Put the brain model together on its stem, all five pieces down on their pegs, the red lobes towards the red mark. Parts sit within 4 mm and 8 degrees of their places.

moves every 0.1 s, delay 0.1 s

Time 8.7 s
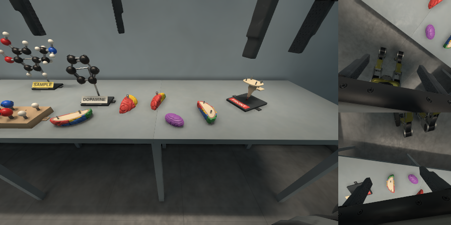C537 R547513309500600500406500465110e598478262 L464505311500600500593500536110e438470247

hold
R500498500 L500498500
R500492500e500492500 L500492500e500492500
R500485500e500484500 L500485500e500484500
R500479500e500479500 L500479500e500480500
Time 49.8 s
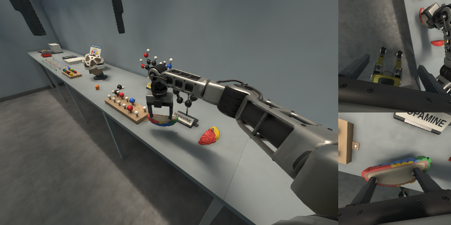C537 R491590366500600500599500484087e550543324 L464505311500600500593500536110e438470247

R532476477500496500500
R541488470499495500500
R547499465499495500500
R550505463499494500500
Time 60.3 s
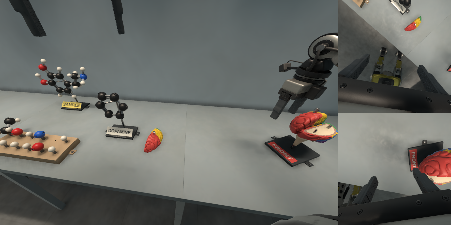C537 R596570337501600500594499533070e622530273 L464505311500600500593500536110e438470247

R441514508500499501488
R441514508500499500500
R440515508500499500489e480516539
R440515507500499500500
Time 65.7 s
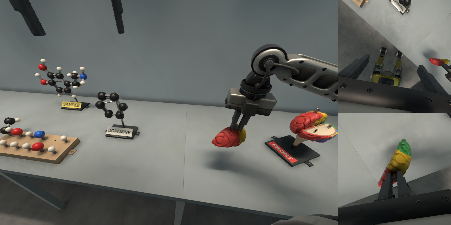C537 R563572323499600500592501461012e619533280 L464505311500600500593500536110e438470247

R561487490500511499500
R561488492500508500500
R562490495500505500500
R562491498500504500500
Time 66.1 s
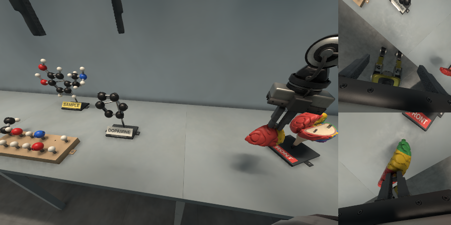C537 R587567320499600501587501450012e624527262 L464505311500600500593500536110e438470247

R562493501e501496477
R562494504e500498489
R561495508e500500498
R558497512
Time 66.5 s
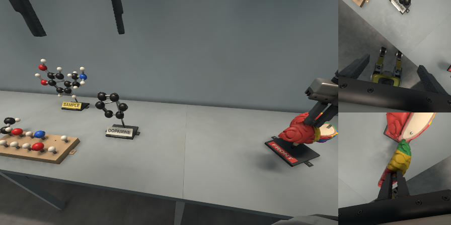C537 R617564321499600501585501448012e625524250 L464505311500600500593500536110e438470247

R553499516
R548500518
R540501517
R531501516
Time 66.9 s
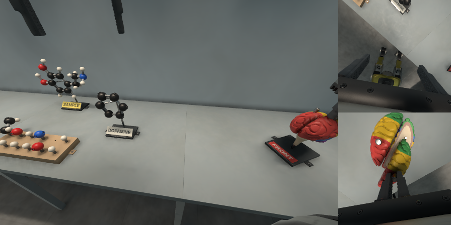C537 R639564327499600500585501448012e624525258 L464505311500600500593500536110e438470247

R521501513
R512502509
R505501505
hold
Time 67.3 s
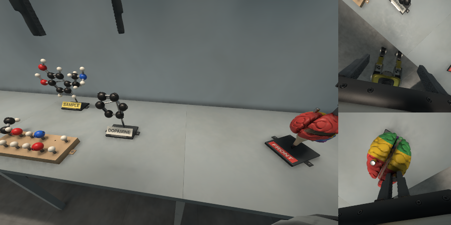C537 R645565331499600501585501448012e624526264 L464505311500600500593500536110e438470247

hold
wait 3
R499499501
hold
R499500500
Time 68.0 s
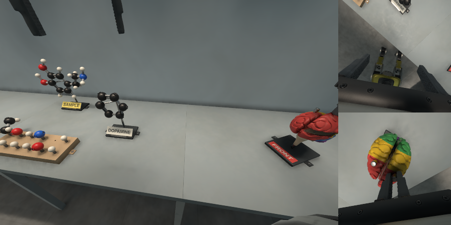C537 R645565331500600501586501448012e624526264 L464505311500600500593500536110e438470247

hold
hold
R500499501
R500500502
R499500503
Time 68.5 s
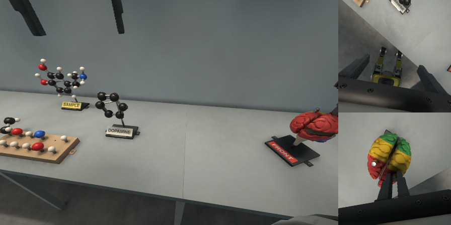C537 R645565331500600501585501448012e624526264 L464505311500600500593500536110e438470247

R499500503499500499500
R500501502
R500503501500500500500
R500505500
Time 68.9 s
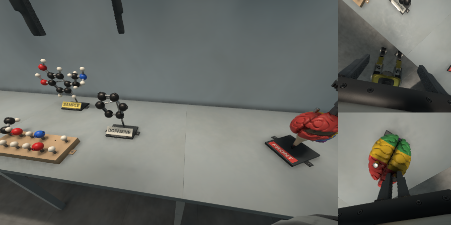C537 R645565333500600500585499448012e623527266 L464505311500600500593500536110e438470247

R500505500
R500504500
R500504500
R500504500
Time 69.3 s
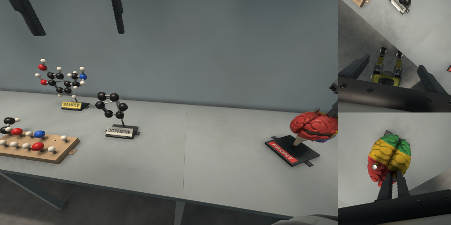C537 R645568333500600500586500448012e624526265 L464505311500600500593500536110e438470247

R500505500
R500505500
R500504500
R500503500
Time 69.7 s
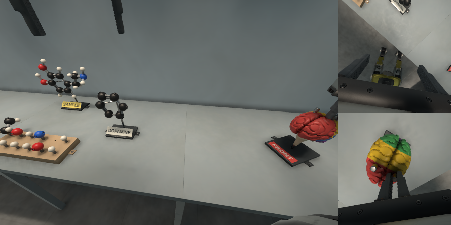C537 R645570333500600500585500448012e624526265 L464505311500600500593500536110e438470247

hold
hold
hold
R500500500
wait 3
R500500500500500500516
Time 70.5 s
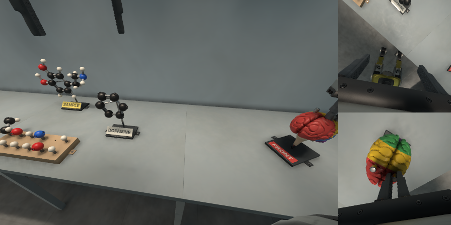C537 R645570333500600500586500448012e624526265 L464505311500600500593500536110e438470247

hold
hold
hold
R500499500
R500495500
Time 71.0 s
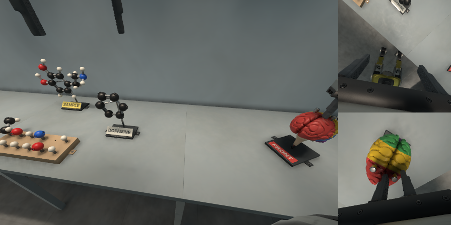C537 R645570333500600500585500448028e624526265 L464505311500600500593500536110e438470247

R498489500
R494482499
R486480499500500500512
R475484499
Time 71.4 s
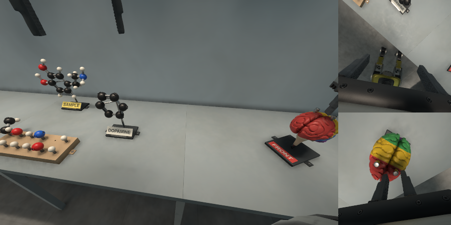C537 R642563333500600500586500448029e624526265 L464505311500600500593500536110e438470247

R463492498500500500540
R452502497
R446508497500500500530
R443510497
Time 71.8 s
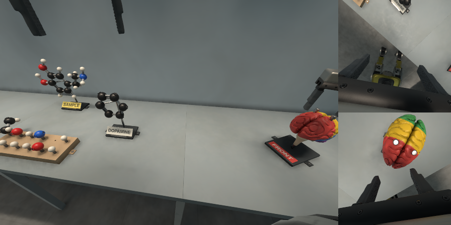C537 R622563332501600500586499448098e624525261 L464505311500600500593500536110e438470247

R442511497500500501512e500505504
R442512496
R445511497
R451510497
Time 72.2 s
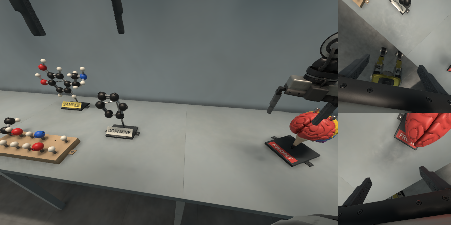C537 R598568330501600500586500448110e624526264 L464505311500600500593500536110e438470247

R460507498
R472505499
R484503499
R493502500
